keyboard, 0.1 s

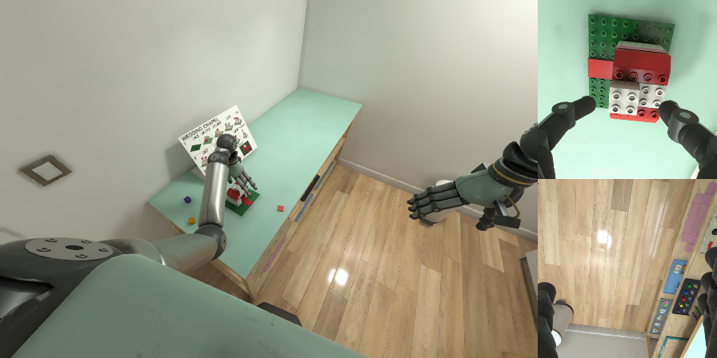R 446 400 224, 0 100 0, -94 0 34, 126, tips 0 -75 145, 23 74 147, 0 74 147, -23 74 147. L -156 658 540, 2 100 -2, -85 2 52, 55, tips 0 37 145, 23 -94 136, 0 -36 146, -23 -94 136. Base. Head 20 49. Camera 799, 0 76 66, 100 0 0

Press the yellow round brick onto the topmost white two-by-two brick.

L> a19 s10 q3 z3 index 0 0 -1
